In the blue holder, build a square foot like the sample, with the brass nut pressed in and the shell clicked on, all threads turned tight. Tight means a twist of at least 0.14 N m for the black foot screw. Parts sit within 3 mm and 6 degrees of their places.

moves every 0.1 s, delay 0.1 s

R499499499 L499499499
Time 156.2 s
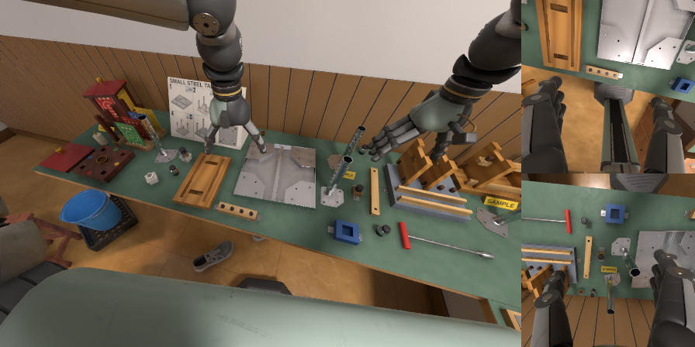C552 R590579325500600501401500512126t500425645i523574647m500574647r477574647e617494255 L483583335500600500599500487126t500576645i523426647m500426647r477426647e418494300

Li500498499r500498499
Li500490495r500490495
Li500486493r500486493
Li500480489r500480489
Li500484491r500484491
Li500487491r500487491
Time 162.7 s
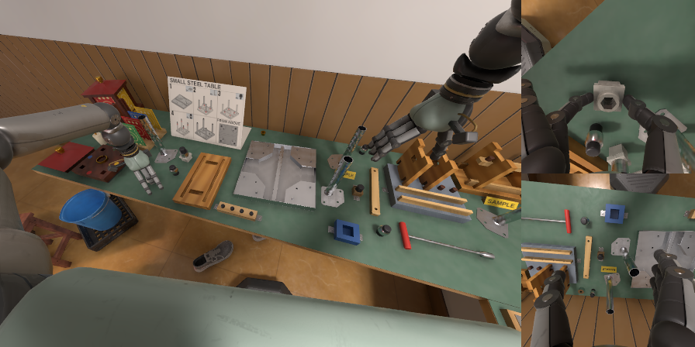C552 R591578325500600501401500512126t500425645i523574647m500574647r477574647e617494254 L377655364500600500443500582042t500531645i523398629m500472647r477398629e377551297

Lt500488497i500503503m500520494r500503503
L501498499t500481493i500506505m500531488r500506505
L501496499t500479492i500506505m500533486r500506505
L500492499t500477492i500506505m500533486r500506505
L500490499i500506505r500506505
L501487499t500478493i500506505r500506505
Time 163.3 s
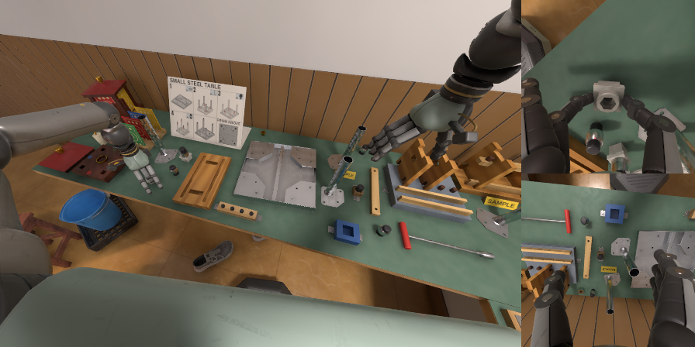C552 R591578325500600501401500512126t500425645i523574647m500574647r477574647e617494254 L377654364500600500443500582037t500528645i523403634m500473646r477403634e377551297

L501485499i500506504r500506504
L500489499
L500495499i500503502r500503502
Li500505503r500505503
hold
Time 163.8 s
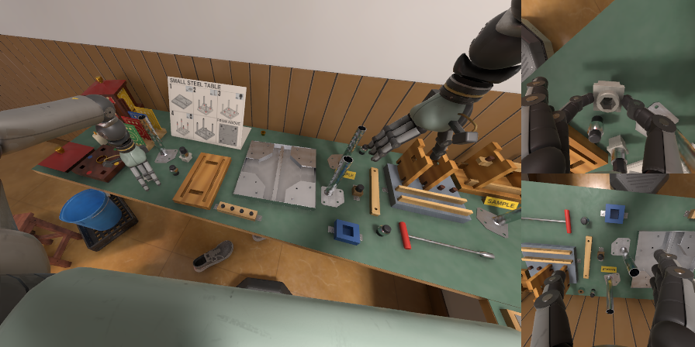C552 R591578325500600501401500512126t500425645i523574647m500574647r477574647e617494254 L377649364500600500443500582037t500528645i523411640m500473646r477411640e376549296

L501496499
L503484498
L507470496i500502501m500534486r500502501
L520466488500501500500
L535468481500502500500
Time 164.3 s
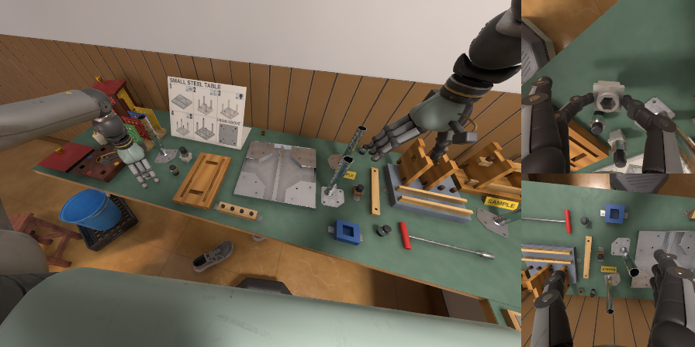C552 R591578325500600501401500512126t500425645i523574647m500574647r477574647e617494254 L378643364500600500443500582037t500528645i523415642m500473646r477415642e375546294

L546479475500502500500i500502501r500502501
L551491472500502500500
L554497471500503500500e500493499
L553498472499503499500e504488504
L554497472499503499500e507491508
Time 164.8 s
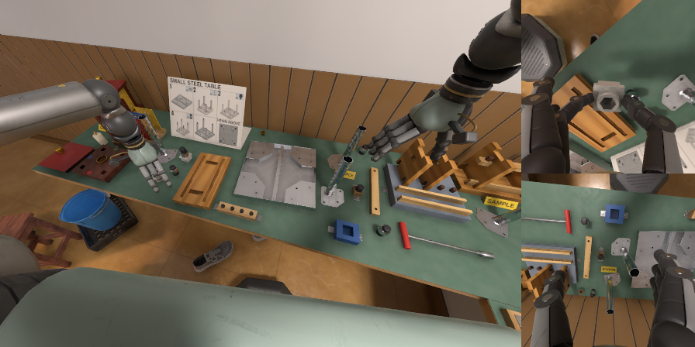C552 R591578325500600501401500512126t500425645i523574647m500574647r477574647e617494255 L402634351499600501446499584037t500528645i523417643m500473646r477417643e371543288

L553497471499503499500i500502501r500502501e509496511
L551496473500503499500e512496514
L549497473500503499500e514495516
L543498476e518491518
L535498481499502499500e517487516
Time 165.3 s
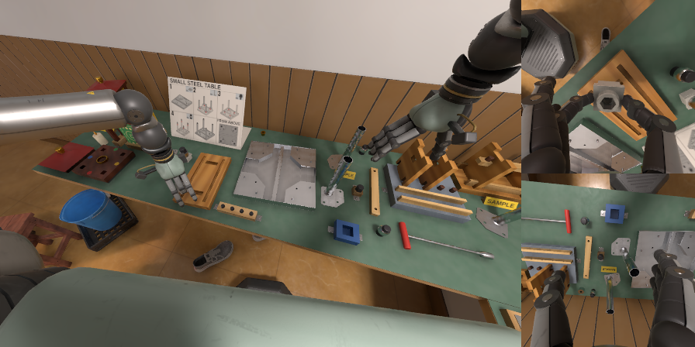C552 R591578325500600501401500512126t500425645i523574647m500574647r477574647e617494255 L430632337500600501451499587037t500528645i523419644m500473646r477419644e375539294

L520498489
L507499495
hold
hold
hold
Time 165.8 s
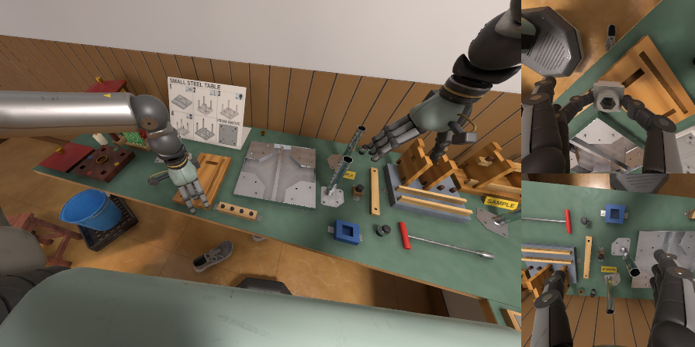C552 R590578325500600501401500512126t500425645i523574647m500574647r477574647e617494255 L439632332500600500453500588037t500528645i523419644m500473646r477419644e380535298

hold
hold
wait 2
B501500497
B503498488
L500499500 B507496476
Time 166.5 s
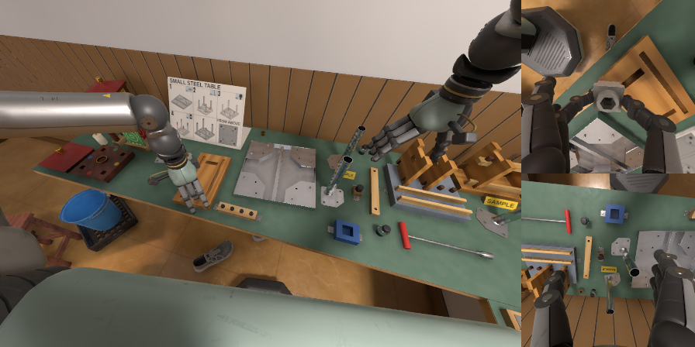C552 R591578325500600501401500512126t500425645i523574647m500574647r477574647e617494255 L439632332501600500453500588037t500528645i523419644m500473646r477419644e380536298

B511495462
L503499500500500501500 B515493451
B517492442
L501499499 B519490435
B520489428
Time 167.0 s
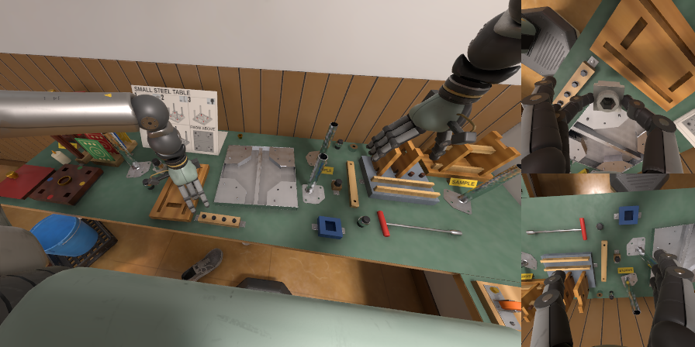C552 R591579325500600500401500512126t500425645i523574647m500574647r477574647e617494255 L440632332500600500453500588037t500528645i523419644m500473646r477419644e380536298

B521488424
B521489424
B521489427
B520490431
B518491437
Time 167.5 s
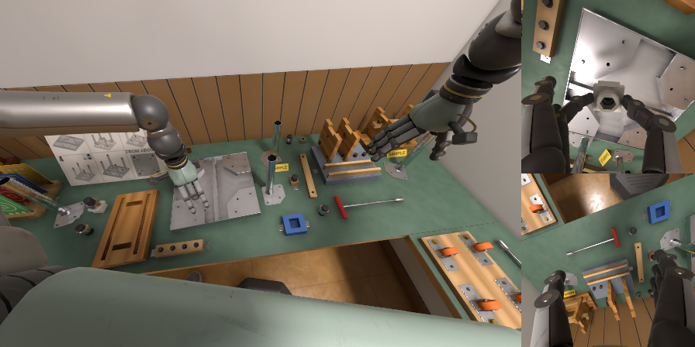C552 R590579325500600501401500512126t500425645i523574647m500574647r477574647e617494254 L439632332500600500453500588037t500528645i523419644m500473646r477419644e380535298

B516492444
B513493454
B509495466
B506497479
B503499492
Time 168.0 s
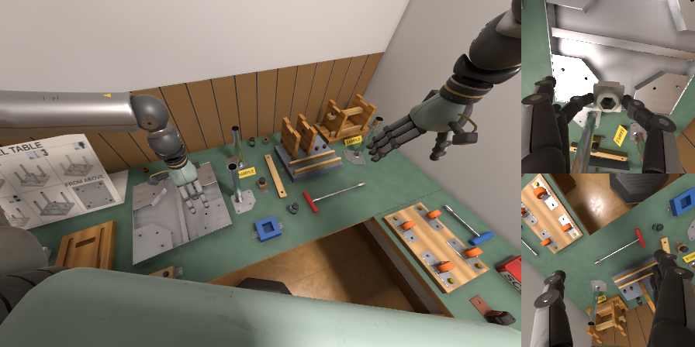C553 R590579325500600501401500512126t500425645i523574647m500574647r477574647e617494254 L439632331500600500453500588037t500528645i523419644m500473646r477419644e379535298

hold
hold
hold
hold
hold
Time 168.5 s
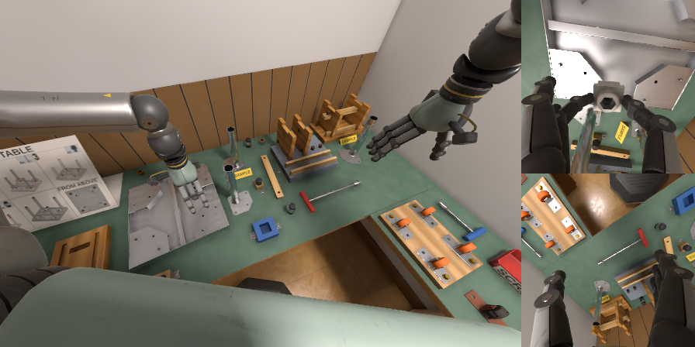C552 R591578325500600501401500512126t500425645i523574647m500574647r477574647e617494255 L439632332500600500453500588037t500528645i523419644m500473646r477419644e380536298

L512502491
L524506483
L535508477500501500500
L541508474500502500500
L544507472500502500500e535499527
